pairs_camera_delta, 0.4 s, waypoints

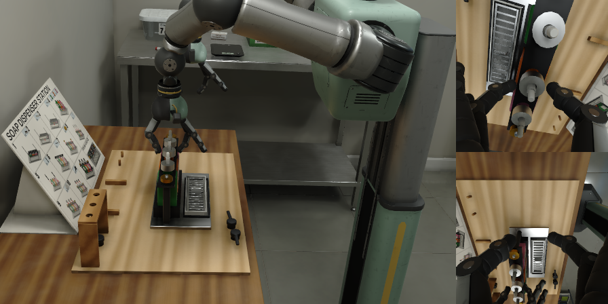R -115 -189 1568, -6 90 43, 99 0 15, 42, tips 0 -31 145, 23 101 131, 0 29 146, -23 103 129. L -156 -13 1382, -6 90 43, -97 5 -23, 39, tips 0 29 145, 23 -89 140, 0 -28 147, -23 -88 141. Base. Camera 764, 6 -90 -43

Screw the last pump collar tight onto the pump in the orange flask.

R: position x=+0 y=+0 z=-1 rotation rx=-0.1 ry=-0.1 rz=-0.4 grip=+1 thumb thumb_x=+0 thumb_y=+0 thumb_z=-1 index index_x=+0 index_y=+3 index_z=-2 middle middle_x=+0 middle_y=+0 middle_z=+0 ring ring_x=+0 ring_y=-1 ring_z=+0 | L: position x=+0 y=+3 z=+0 rotation rx=+1.9 ry=-30.6 rz=-14.8 grip=-6 thumb thumb_x=+0 thumb_y=-4 thumb_z=+0 index index_x=+0 index_y=-13 index_z=-11 middle middle_x=+0 middle_y=+4 middle_z=-1 ring ring_x=+0 ring_y=-15 ring_z=-12 | base forward=+0 left=+0 turn_left=-0.1
